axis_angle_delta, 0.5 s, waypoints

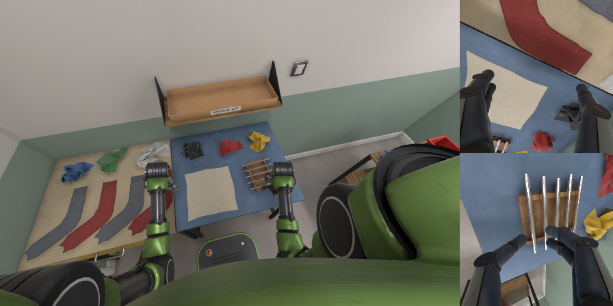R 371 -305 888, 42 0 -91, 91 6 42, 29, tips 0 -24 145, 12 23 147, -12 23 147. L 510 221 923, 0 0 -100, 94 35 0, 126, tips 0 75 145, 12 -74 147, -12 -74 147. Base. Camera 99 -16 1747, 51 -12 -85, -23 -97 0

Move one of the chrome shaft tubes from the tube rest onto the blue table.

right position: 0.0 0.0 -1.1; gripper: 3.0; thumb: 0.0 0.0 0.1; index: 0.0 0.0 0.0; middle: 0.0 0.0 0.0
left position: 0.0 0.0 -1.0
base: 0.0 0.0 0.0
